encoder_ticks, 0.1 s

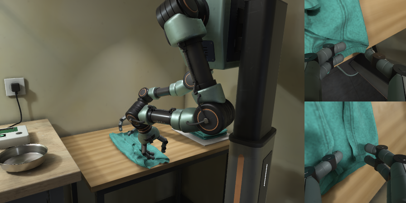R joints 28 -9 46 30 -64 -60, 577 -11 35, 16 59 -80, 56 61 56, 36, tips 0 -30 146, 12 23 147, -12 23 147. L joints -30 -3 115 27 -89 49, 243 109 52, -3 -50 -87, -61 -67 41, 34, tips 0 25 146, 12 -23 147, -12 -27 147. Torso joints 813. Base. Camera -364 858 520, 63 -74 -24, -76 -65 1
2367,1944,2566,2393,1319,1366,36,0,-30,146,12,23,147,-12,23,147,1709,2009,3362,2352,1038,2600,34,0,25,146,12,-23,147,-12,-27,147,813,0,0,2048

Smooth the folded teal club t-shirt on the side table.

2348,1948,2634,2377,1274,1412,44,0,-35,146,12,25,147,-12,25,147,1722,1996,3417,2333,973,2594,35,0,27,145,12,-25,147,-12,-26,147,813,0,0,2048
